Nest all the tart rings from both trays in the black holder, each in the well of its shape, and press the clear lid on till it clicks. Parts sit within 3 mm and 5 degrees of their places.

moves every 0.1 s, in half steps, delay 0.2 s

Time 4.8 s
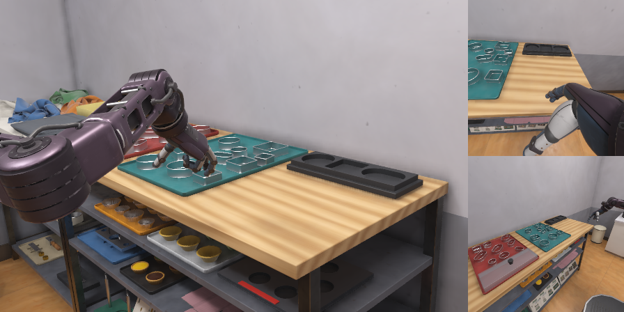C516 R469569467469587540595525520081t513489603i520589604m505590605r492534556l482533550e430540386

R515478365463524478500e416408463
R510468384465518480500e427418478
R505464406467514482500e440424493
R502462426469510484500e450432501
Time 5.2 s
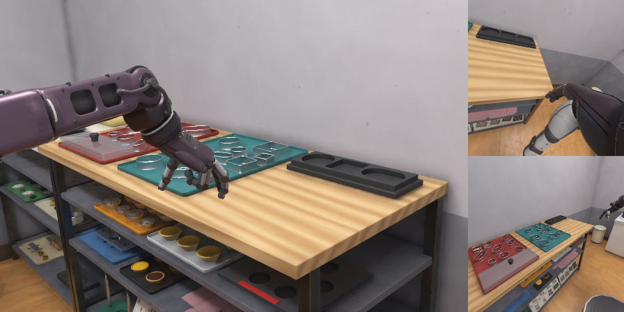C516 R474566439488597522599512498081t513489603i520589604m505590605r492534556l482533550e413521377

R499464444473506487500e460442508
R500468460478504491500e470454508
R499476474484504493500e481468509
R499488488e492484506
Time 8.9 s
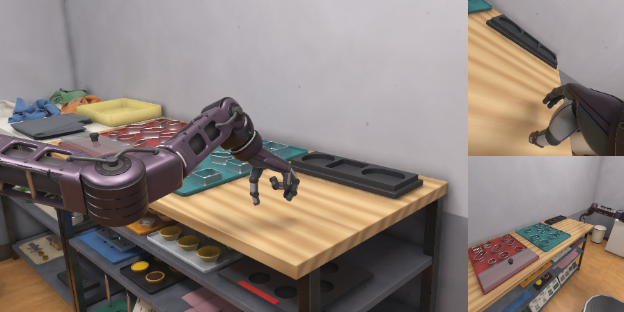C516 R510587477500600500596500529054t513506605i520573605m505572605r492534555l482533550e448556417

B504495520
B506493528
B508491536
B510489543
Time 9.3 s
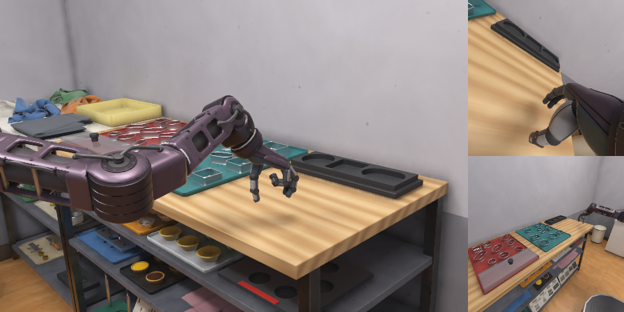C516 R511587485500600500594500533054t513506605i520573605m505572605r492534555l482533550e452556423

B511487550
B512486556
B514485563
B516484569
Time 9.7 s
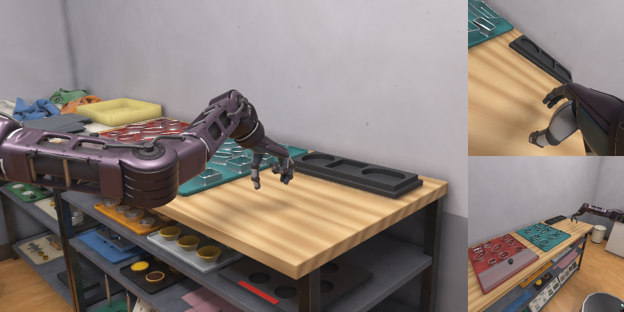C516 R511587511500600500588500547054t513506605i520573605m505572605r492534555l482533550e462556440

B517482574
B518481578
B519480581
B519480585
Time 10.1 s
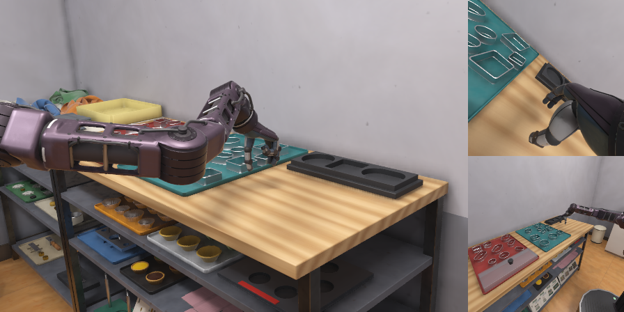C516 R506587547500600500577500564054t513506605i520573605m505572605r492534556l482533550e472556467

B520480587
B520479588
B521479589
R498500500 B520479589
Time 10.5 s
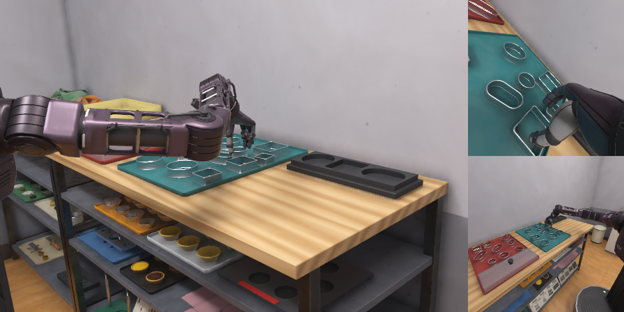C516 R491587583500600500562500579054t513506605i520573605m505572605r492534555l482533550e476556503

B521479588
B520479587
B519480584
B518481582
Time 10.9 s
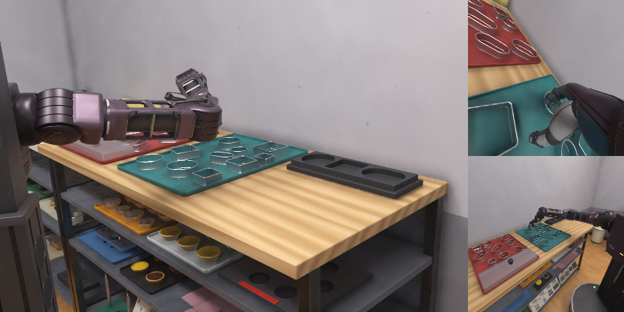C516 R466587620500600500540500592054t513506605i520573605m505572605r492534555l482533550e471556538

B518481578
B517482574
B516483570
B515485564
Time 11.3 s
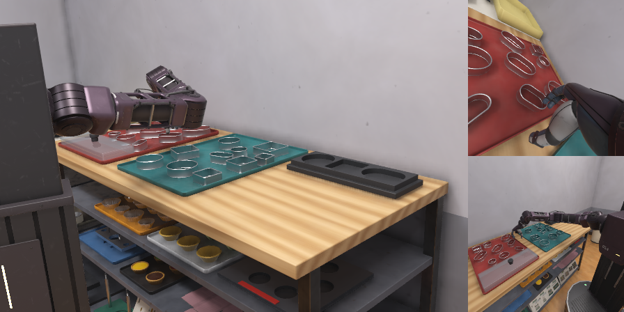C516 R431587650500600500515500599054t513506605i520573605m505572605r492534556l482533550e459556568

B513486558
B511487552
B510489545
B509491538
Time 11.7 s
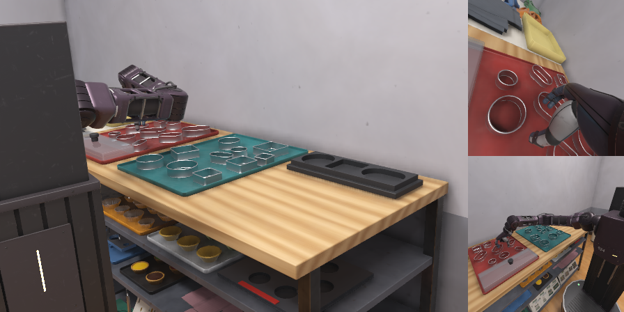C516 R404587665500600500498500600054t513506605i520573605m505572605r492534555l482533550e445556589

B507493530
B505494523
B503496515
hold
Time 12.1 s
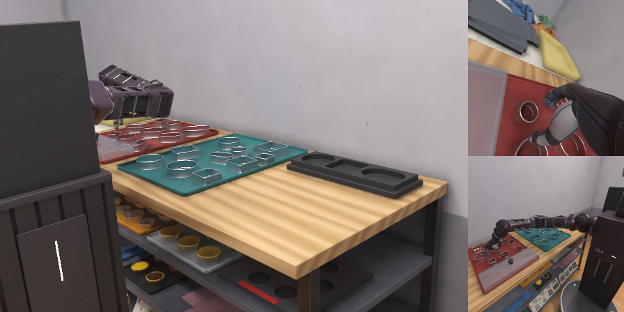C516 R389587671500600500490500599054t513506605i520573605m505572605r492534555l482533550e437556599

hold
hold
R498520504
R495542510500498500500
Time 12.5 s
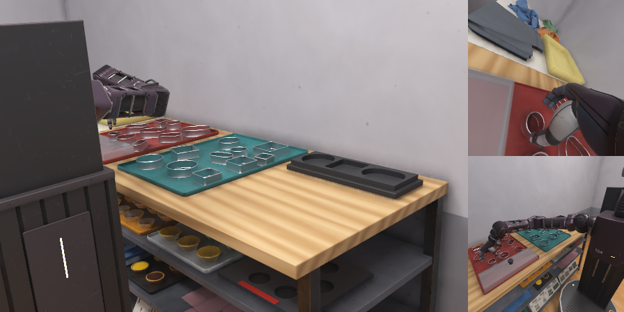C516 R386587671500600500488500599054t513506605i520573605m505572605r492534555l482533550e436556600

R496548508
R498538502
R498520498
R498508498
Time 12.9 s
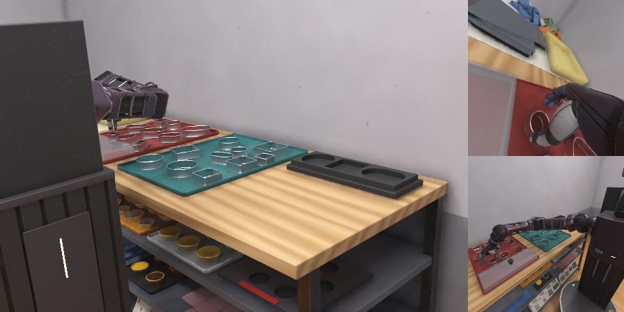C516 R386594673500600500487500599054t513506605i520573605m505572605r492534555l482533550e435558600

hold
hold
hold
hold
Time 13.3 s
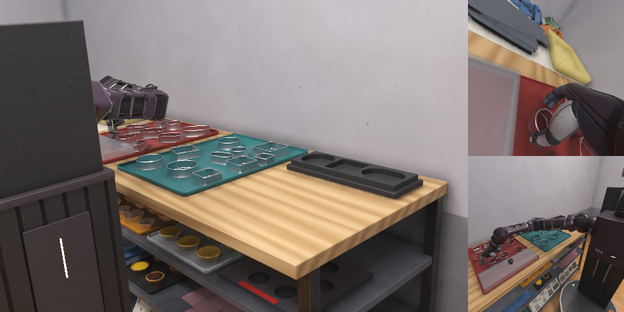C516 R386596673500600500487500599054t513506605i520573605m505572605r492534555l482533550e435559600

hold
R498498500
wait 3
R498484498
R498468498
R498454498
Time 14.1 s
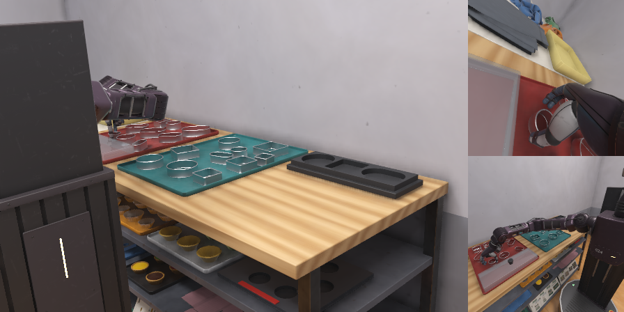C516 R386596673500600500487500599054t513506605i520573605m505572605r492534555l482533550e434559600

R500454498
R500468498
hold
hold
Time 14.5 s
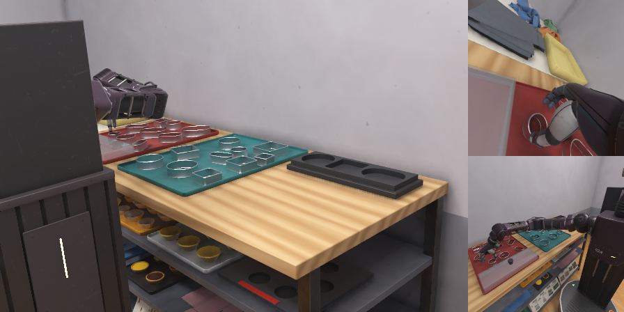C516 R386588673500600500487500599054t513506605i520573605m505572605r492534555l482533550e434557601

hold
R506516496
R514534495
R514542495
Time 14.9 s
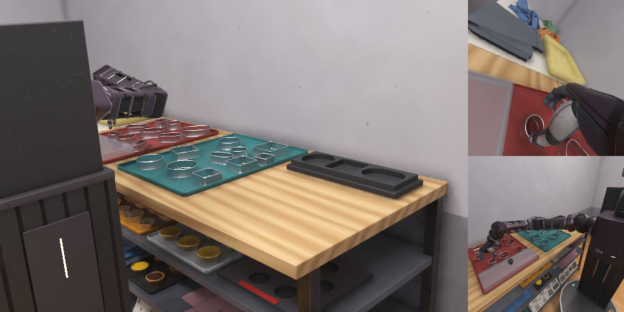C516 R386588673500600500487500599054t513506605i520573605m505572605r492534555l482533550e434557601

R506534496
R500520498
hold
hold
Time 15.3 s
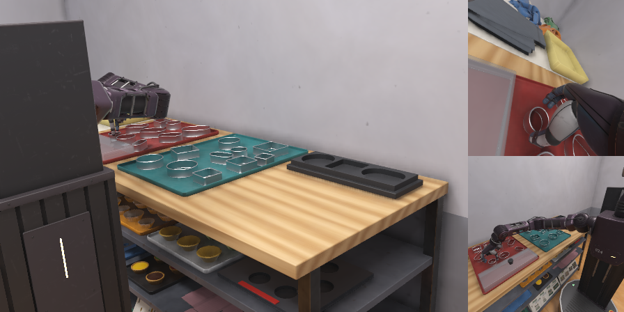C516 R388595673500600500487500599054t513506605i520573605m505572605r492534555l482533550e436558599

hold
Rt500506500i500495500m500495500
hold
Ri500495500m500495500
Rt500505500i500495500m500495500
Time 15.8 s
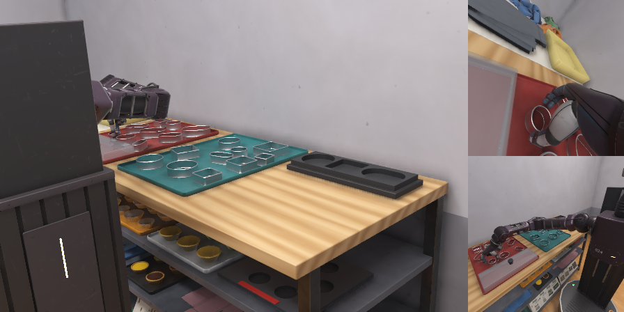C516 R388596673500600500487500599047t513510605i520569605m505569605r492534555l482533550e436558599

Ri500495500m500495500
Rt500504500
Rt500503500i500499500m500499500
Rt500508499i500498500m500498499r500500498l501501499
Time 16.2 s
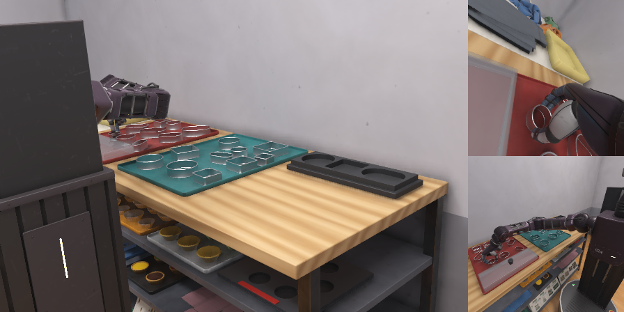C516 R388595673500600500487500599040t513513605i520565605m505565606r492534555l482533550e436558599

Rt501513498i500496500m500495499l501500498
Rm500495498r500500497
R500486498t501513498i499493499m500493498l501500498
R500460498502502502500i499492499m500492498r500500498l501500498
R512430495502508502500r500500498
R531410490500516500500r500500498l500500498e516462497
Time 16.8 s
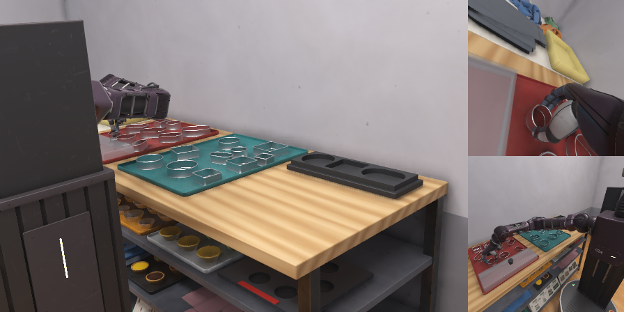C516 R388593673500600500488500599038t513514605i520565605m505565605r492533552l483533547e436557599

R557420481500526500500e531450490
R577450476500534500500m500493499r500500498l500500498
R592480473500540500500
R594496471498542500500
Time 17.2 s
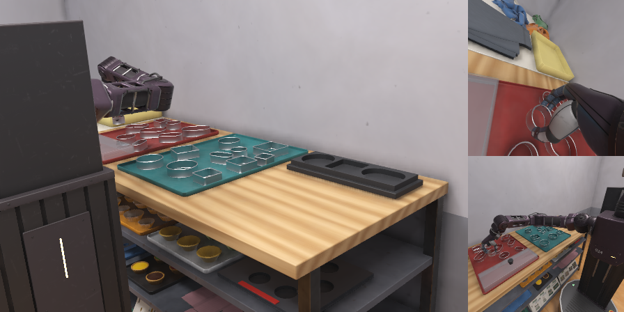C516 R400578669500600501507499600038t513514605i520565606m505564605r492533550l482533545e442549597

R596498471498544500500r500501498l500501499
R594498471500544500500
R594498473500544498500
R594498473500544498500
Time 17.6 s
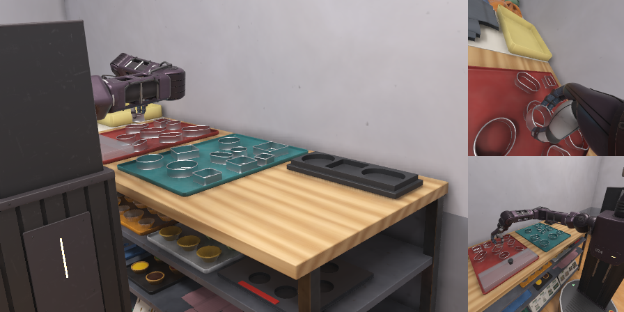C516 R416578665499600501532500595038t513514605i520565606m505564605r492534548l482534544e452540589

R596500471498544500500e524440463
R596498469498542500500r499501499l500501499e516422463
R596498467500542500500e508414462
R596496463500544498500e500418466
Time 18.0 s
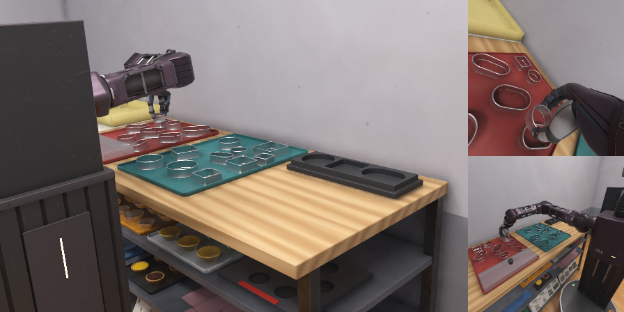C516 R435579659500600500558500582038t513514605i520565606m505564605r492534548l482534544e457529581

R598498457500544500500e502436466
R601498453500544500500e506456466
R603498449500542500500
R605498442498542498500
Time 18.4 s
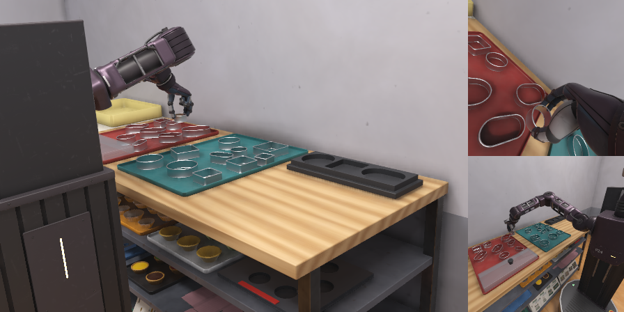C516 R457578651499600501581500558038t513514605i520565606m505564605r491535547l482535543e458516574

R603498437498540498500
R604498433500540498500
R602498429500538500500
R598498425498536500500
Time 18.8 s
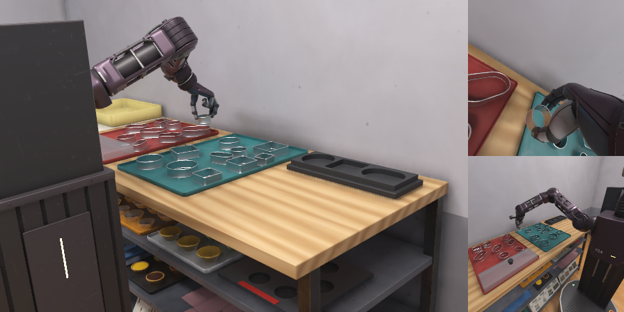C516 R475578640500600501593500537038t513514605i520565606m505564605r491535547l482535543e460511566

R596498421498534500500
R594498419498534498500
R593500417500532498500
R589498415500530498500
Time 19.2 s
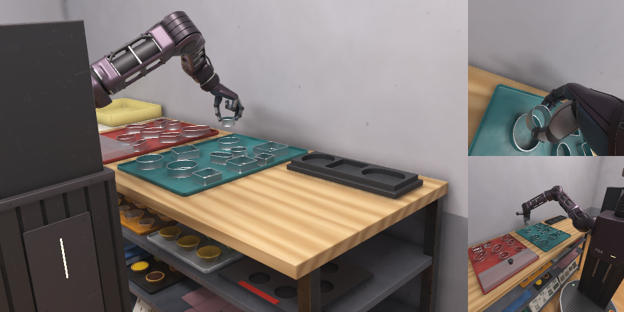C516 R497578623500600500599500512038t513514605i520565606m505564605r491535547l482535543e462508558

R587498412500526500500
R585498410498524500500
R583500408498524500500
R579498408498524498500
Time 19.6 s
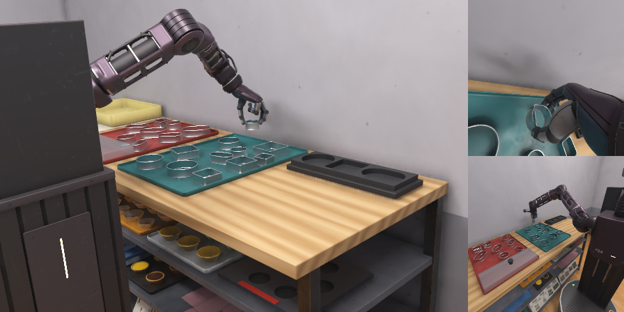C516 R512578608500600501600500496038t513514605i520565606m505564605r491535547l482535543e465508550

R579498404500522498500
R577498402500520498500
R575498400500518500500
R571498402498518500500
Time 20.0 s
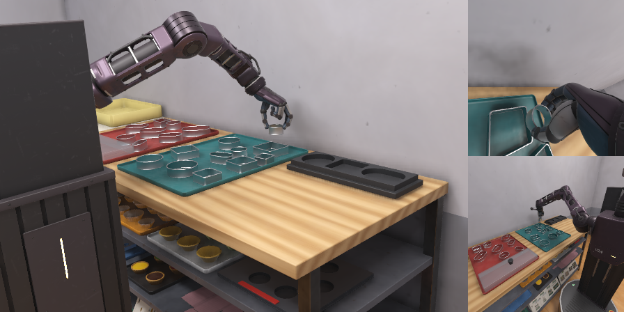C516 R528578590500600501598500481038t513514605i520565606m505564605r491535547l482535543e467510541

R569500402498516500500
R569506402498516498500
R559518411500512498500
R541538436500510498500
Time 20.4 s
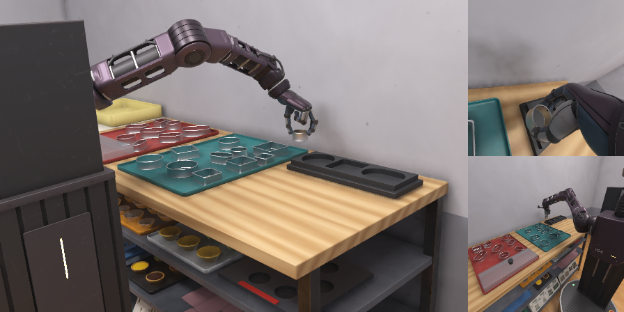C516 R544579568500600500595500469038t513514605i520565606m505564605r491535547l482535543e470515534

R522540465
R509526486
R500508496
R496500500
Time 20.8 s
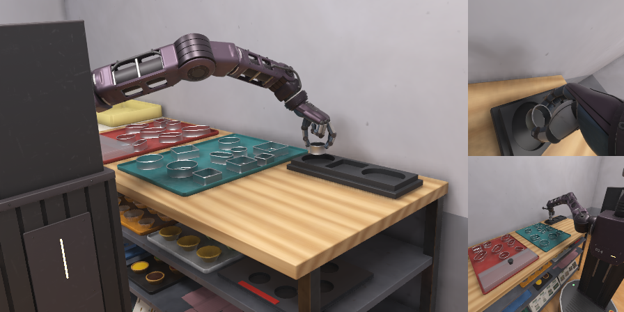C516 R549586562500600500594500466038t513514605i520565606m505564605r491535547l482535543e472522531

hold
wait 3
R496498504
hold
R496498504
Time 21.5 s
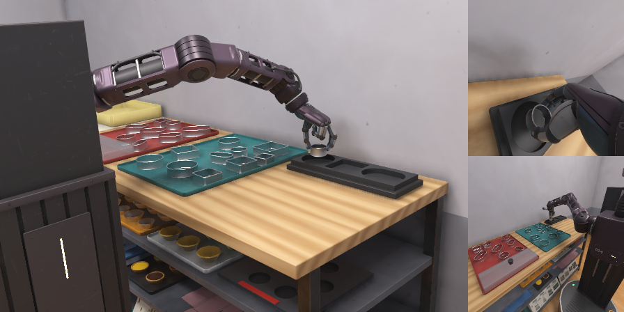C516 R549586562501600500594500466038t513514605i520565606m505564605r491535547l482535543e472522532

hold
hold
R496510496
R494520494498500500500
R494524494
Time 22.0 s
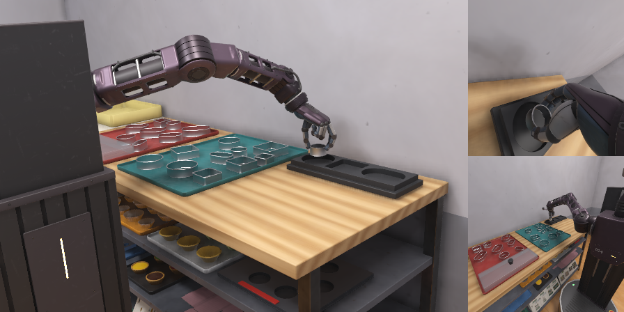C516 R549586562501600500594500466038t513514605i520565606m505564605r491535547l482535543e472522532

R496520498
R498518500
R498514500
R498508500
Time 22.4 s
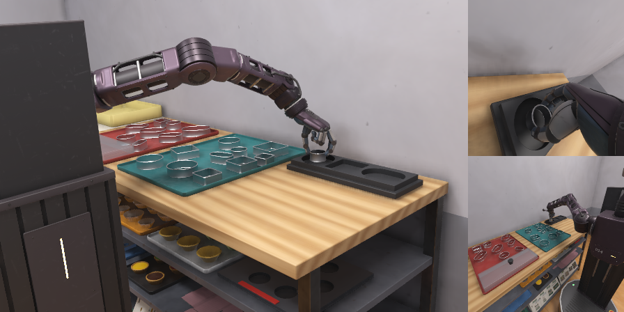C516 R549591561500600499594499466038t513514605i520565606m505564605r491535547l482535543e473524532

R496502500
hold
hold
hold
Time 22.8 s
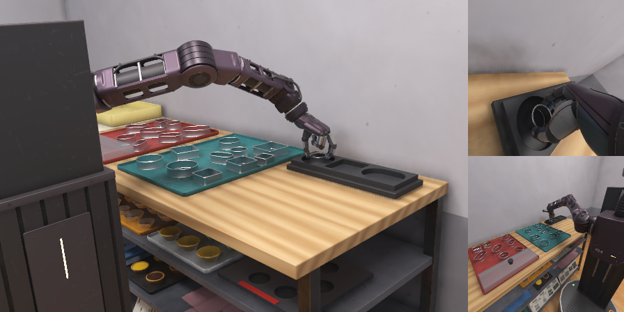C516 R549592561500600499594499466040t513513605i520565605m505565605r491535547l482535543e473525532

Rt501506499i499496499m500497499r500501500
Rt500501500i500499500m500499500r500500499
Rt500498500i500502500m500502500r500499500
R498498500t500496500i500505500m500504500r500499500
R498490500t500495500i500506500m500507500r500500501l500500501
R496480500m500505500r500501504l501498502
R496470500i500502500r500499504l500498504
R496466500r500499503l500499503
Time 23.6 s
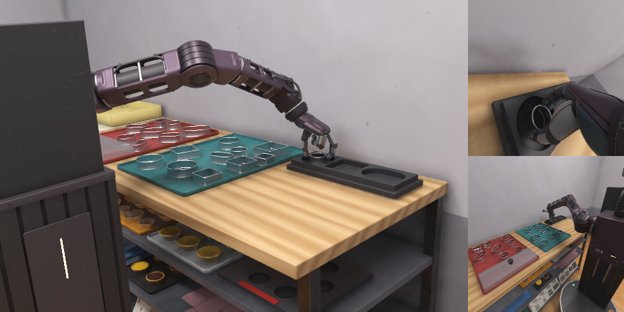C516 R549590561500600499594499466051t513508605i520571605m505571606r492535549l482534544e473524532

R498476500r500499505l500500502
Rl500500501
Rt500501500r500501503l500500501
Rr500500502l500500501
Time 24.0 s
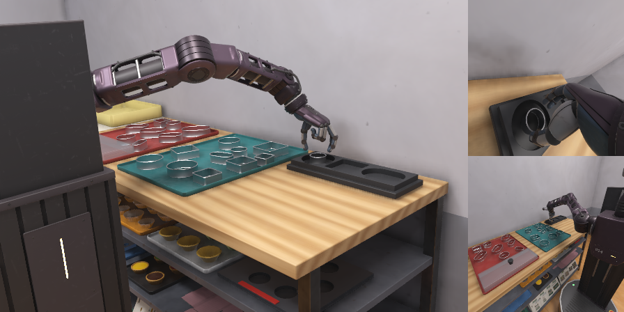C516 R549587561500600499594499466051t513507605i520571605m505571606r492533554l482533547e472522531

R496498500r500500501l501500501
R494488506t500502500i500499500m500499500l501500503
R491468518500496498500t500507500i500497500m500496500r500500499l501500501
R484462545500488500500t500502500i500499500m500499500r500501500l500500502
R474472579500480500500t500506500i500497500m500496500r500500499l500500499e494484536
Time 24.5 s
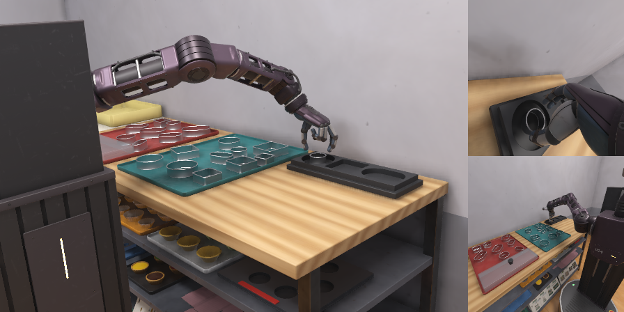C516 R548584563501600499594499467048t513510605i520570605m505570606r492534555l482533549e472521532

R466488606500472500500t500501500i500499500m500498500r500500501l500500501e495492550
R462496616500468500500t500506499i500496500m500496499r500500499l500500499
R456498616502464500500t500498500i500499500m500500499r500500501l500500501
R450498613502462500500m500501500
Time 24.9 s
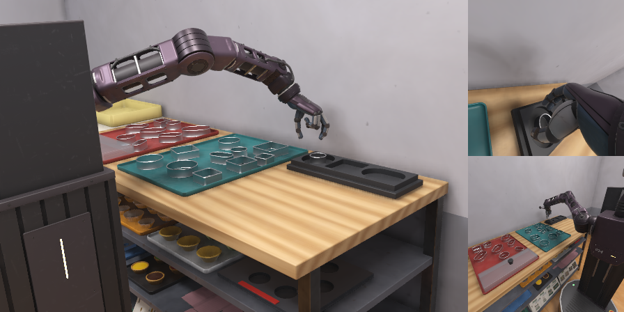C516 R543581581501600499599499483041t513514605i520568605m505567605r492534555l482533550e471518539

R446498609500460500500
R442498603500458500500
R441498593502458500500
R440498581502458500500
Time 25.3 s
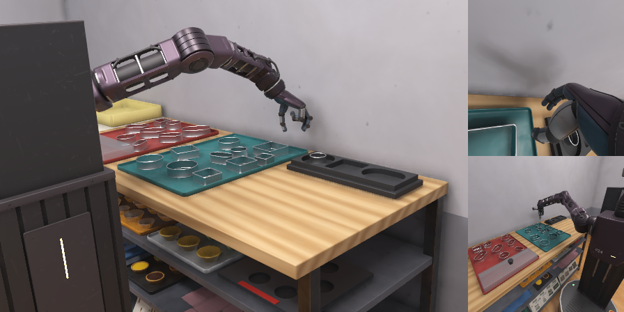C516 R535581600501600499600500506043t513512605i520567605m505567605r492534556l482533550e470518547

R440498575502456500500
R440498567500456500500
R439498561500456500500
R435500553500458500500
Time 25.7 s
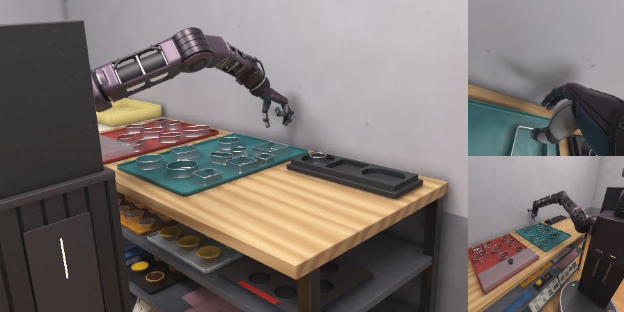C516 R524581615501600500594499534043t513512605i520567605m505568605r492534556l482533550e469518549

R435500547502458500500
R436498541502458500500
R436498535502458500500
R434498531500456500500
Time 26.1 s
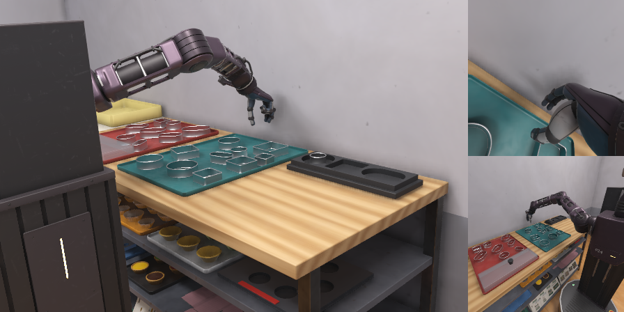C516 R512581626501600500580499559043t513512605i520567605m505568605r492534556l482533550e470519550

R434500527500456502500
R435498523500458502500
R435500517500458500500
R433498514500458500500
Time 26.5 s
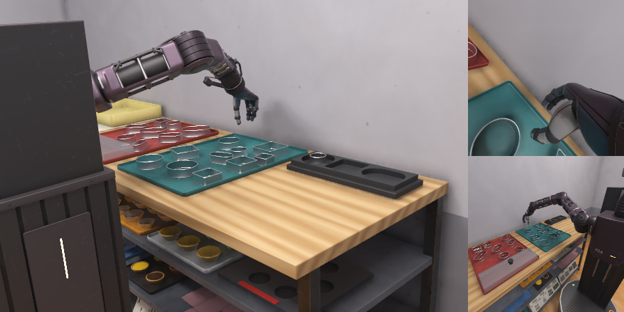C516 R498581632500600500557500582043t513512605i520567605m505568605r492534556l482533550e470520548

R431498510500458500500
R431498508500458502500
R432500504500456500500
R434500502500456502500
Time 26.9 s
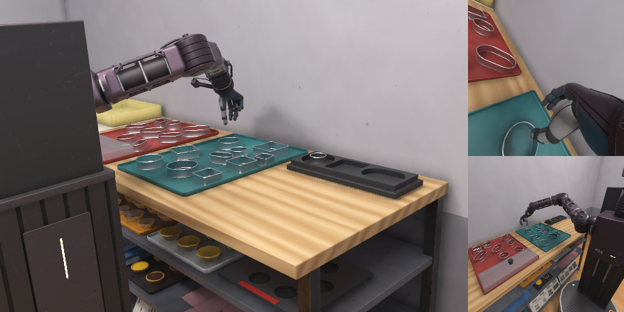C516 R487581634501600500535499594043t513512605i520567605m505568605r492534556l482533550e471522546

R432500502500456500500
R432498502500458502500
R430498500500458500500
R432498500500458500500
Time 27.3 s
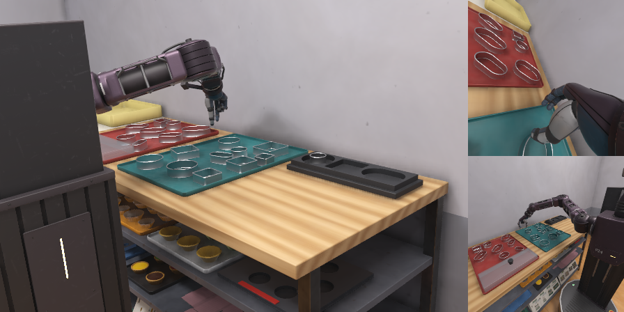C516 R475581635500600501506499600043t513512605i520567605m505568605r492534556l482533550e472525545

R432500500500456500500
R432500502500456502500
R432500502500456502500
R432500502500458500500
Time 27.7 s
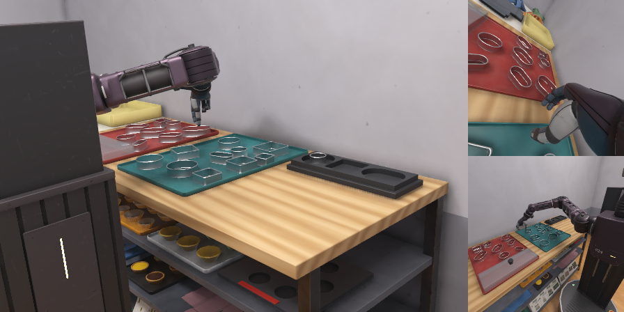C516 R462581635500600501478499597043t513512605i520567605m505568605r492534556l482533550e473529547

R432500500500458500500
R432498500500458500500
R432498500498458500500
R432500502498458500500
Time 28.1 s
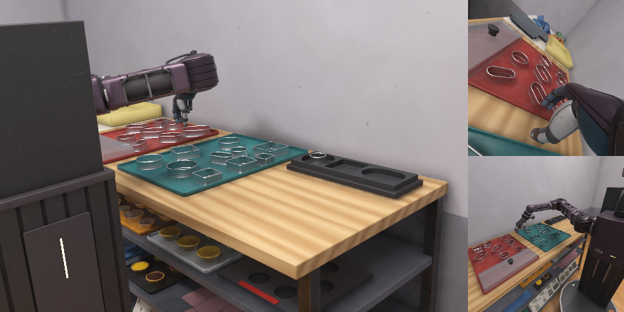C516 R447581635500600501448499585043t513512605i520567605m505568605r492534556l482533550e473533551

R432500502500458500500
R432500502500456500500
R432498500500456500500
R432500500500458500500
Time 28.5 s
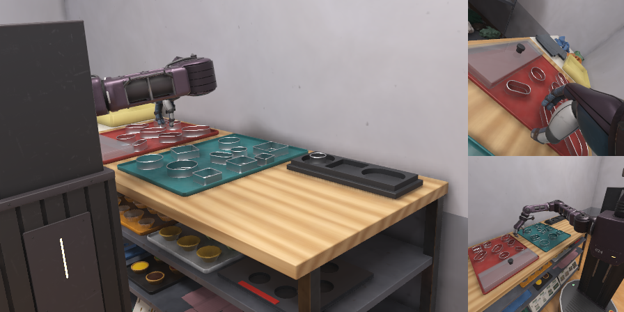C516 R434581636500600500426500567043t513512605i520567605m505568605r492534556l482533550e471536558

R432502500500458500500
R434506500500458500500
R444516501498464500500
R460534502500474500500
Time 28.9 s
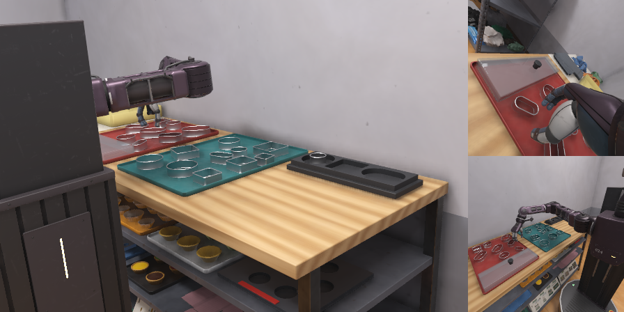C516 R423581636500600500411500546043t513512605i520567605m505568605r492534556l482533550e468538566

R476536501500486500500
R488524499500494500500
hold
hold
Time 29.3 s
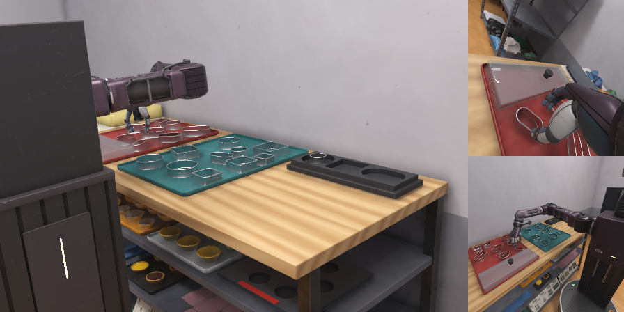C516 R416587636500600500405500531043t513512605i520567605m505568605r492534556l482533550e466539571

hold
hold
R498500498
R500500496
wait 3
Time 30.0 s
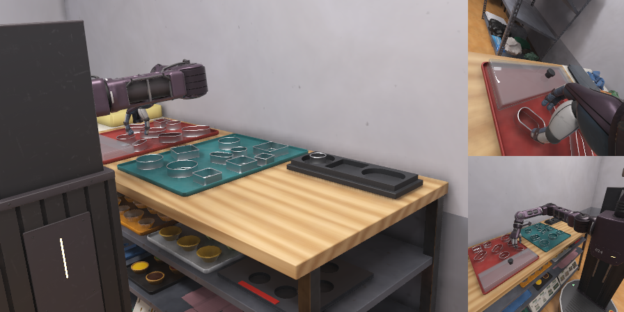C516 R416587636500600500405500531043t513512605i520567605m505568605r492534556l482533550e466539571

R496520498
R494540498
R494548498
R498538500
